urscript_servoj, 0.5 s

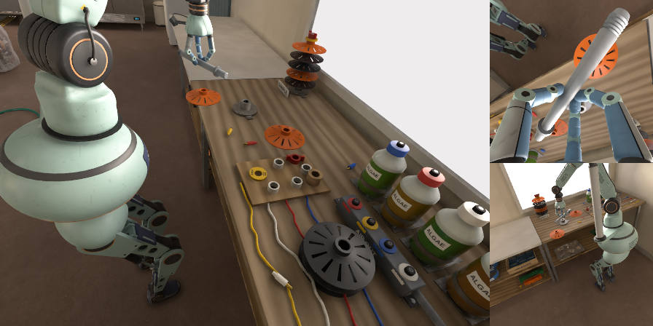R joints -32 15 114 -6 44 18, 355 229 994, 1 1 -100, 95 30 1, 13, tips 0 -21 145, 6 10 141, -5 10 141. Torso joints 283. Base. Camera 6 -614 1324, 44 60 -67, 85 -51 10
servoj([-0.5664, 0.2578, 1.9929, -0.0986, 0.7750, 0.3226])
rq_move(231)
set_thumb([0.000, -0.021, 0.145])
set_index([0.006, 0.010, 0.141])
set_middle([-0.005, 0.010, 0.141])
set_torso([0.283])
set_base([0.000, 0.000, 0.0000])

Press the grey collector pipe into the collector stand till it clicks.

servoj([-0.5362, 0.2189, 1.9198, -0.0847, 0.8847, 0.2758])
rq_move(255)
set_thumb([0.000, 0.007, 0.130])
set_index([-0.013, -0.007, 0.124])
set_middle([0.014, -0.008, 0.123])
set_base([0.000, 0.000, -0.0001])
